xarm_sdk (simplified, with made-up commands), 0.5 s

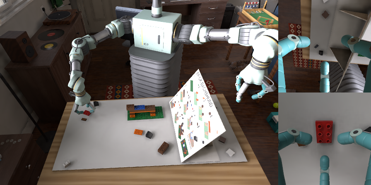R 604 -229 41, -1 0 -100, -87 49 0, 48, tips 0 -32 132, 28 16 133, -28 16 133. L 441 576 351, 0 -1 -100, 92 -40 0, 60, tips 0 41 145, 32 -18 142, -32 -18 142. Base. Camera 1120 458 906, -63 -36 -68, -45 89 -5
right.set_servo_cartesian([604.2, -229.4, 41.0, 179.8, -0.2, -119.1])
right.set_gripper_position(286)
right.move_thumb(0.0, -31.5, 132.4)
right.move_index(27.7, 16.2, 132.6)
right.move_middle(-27.8, 16.1, 132.9)
left.set_servo_cartesian([440.5, 575.6, 350.6, 179.8, 0.6, 66.4])
left.set_gripper_position(360)
left.move_thumb(0.0, 40.8, 144.6)
left.move_index(31.9, -18.3, 142.4)
left.move_middle(-31.8, -18.1, 142.4)
base.move(0.0, 0.0, 0.0)

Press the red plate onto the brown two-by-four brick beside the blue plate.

right.set_servo_cartesian([604.4, -229.3, 39.3, 179.9, -0.2, -119.1])
right.set_gripper_position(287)
right.move_thumb(0.0, -31.6, 132.3)
right.move_index(27.9, 16.2, 132.5)
right.move_middle(-27.6, 16.1, 133.0)
left.set_servo_cartesian([459.2, 647.3, 237.7, 180.0, 0.2, 89.8])
left.set_gripper_position(395)
left.move_thumb(0.0, 41.5, 143.1)
left.move_index(35.1, -20.9, 143.1)
left.move_middle(-35.1, -20.6, 143.1)
